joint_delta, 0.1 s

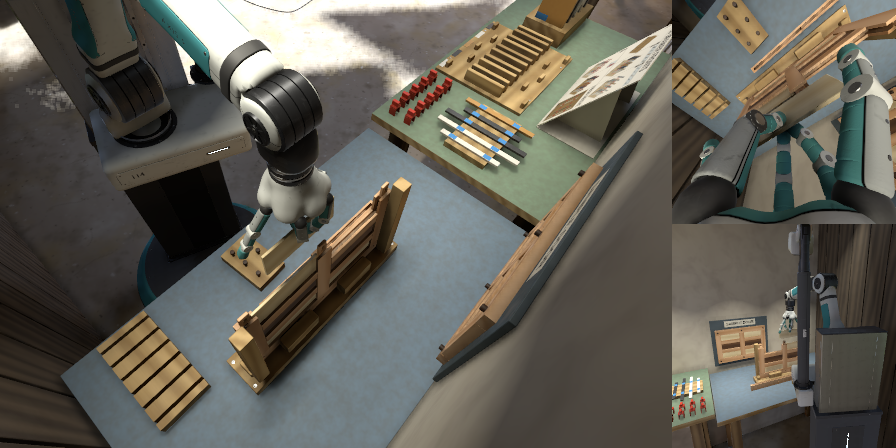R joints -21 10 97 3 72 -1, 527 191 382, 0 5 -100, 94 35 2, 3, tips 0 -9 147, 90 -29 145, 6 7 147, -6 8 148, -96 -31 142. Torso joints 649. Base. Camera 845 70 934, -46 27 -85, 44 89 5

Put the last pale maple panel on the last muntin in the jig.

R444523473508504549497t499515491i499500501m489484488r506493495l500500500 B500500500
